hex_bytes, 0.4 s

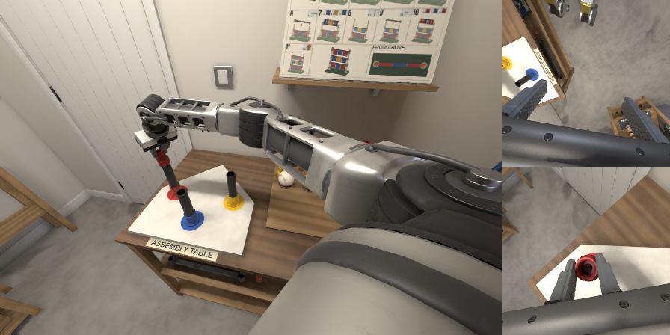R -332 348 502, -37 87 33, 66 0 75, 28. L -302 16 -22, 0 100 0, -73 0 -68, 110. Base. Head -43 40. Camera 586, 0 64 77, 100 0 0

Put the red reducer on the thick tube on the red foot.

7B9807845800800800D4C800800800800800800000800800800800800
